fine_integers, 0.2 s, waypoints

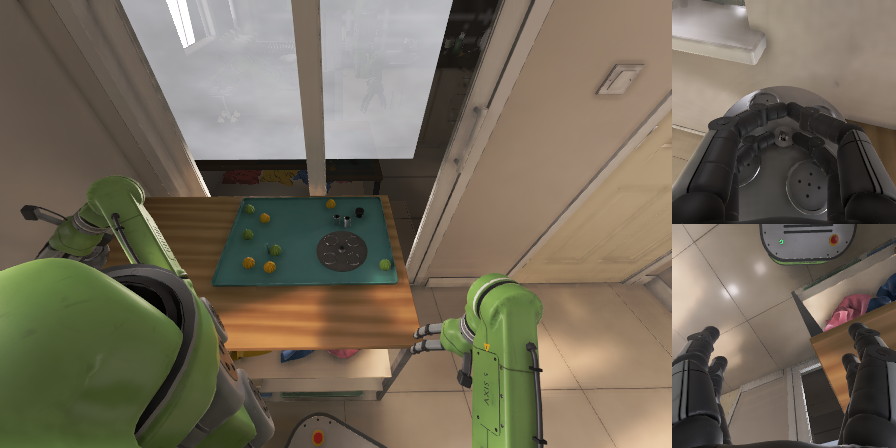R 369 -120 60, 0 0 -100, 0 100 0, 126, tips 18 -74 147, 18 74 147, -18 74 147, -18 -74 147. L 137 749 211, -52 64 -56, 77 63 0, 0, tips 18 8 142, 18 -4 141, -18 -17 146, -18 17 146. Base. Head 25 46. Camera 105 36 667, 63 29 -72, 42 -91 0
36928,-11952,6002,-2,-31402,12,12610,1842,-7383,14667,1842,7366,14673,-1842,7366,14673,-1842,-7365,14673,13675,74930,21139,-9423,-19959,-5073,0,1842,756,14245,1842,-353,14111,-1842,-1689,14600,-1842,1656,14557,0,0,0,4361,7989

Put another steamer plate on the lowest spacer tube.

36912,-11946,6009,-3,-31402,-5,12610,1842,-7381,14669,1842,7362,14674,-1842,7362,14675,-1842,-7362,14674,13731,74900,19938,-9431,-19956,-5077,0,1842,-8,13917,1842,681,13568,-1842,890,13383,-1842,-836,13351,-4,14,5,4338,7986
